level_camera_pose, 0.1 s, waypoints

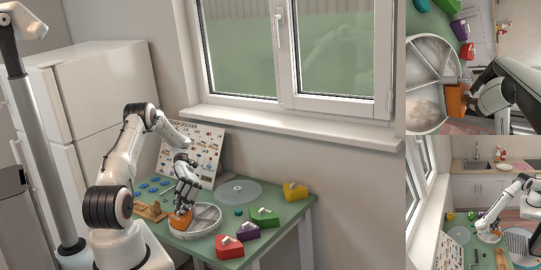R -218 851 1418, -47 73 -49, 67 -7 -74, 0, tips 22 50 176, 23 78 178, 9 64 89, -14 61 79, -31 59 72. Base. Camera 957, -5 36 93, 99 15 0
R446713604453573451567493426000t500500500i500500500m500500500r500500500l500500500 B500500500

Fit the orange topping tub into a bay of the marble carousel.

R446715605453574451566493426000t502516495i503485494r500500499l501499501
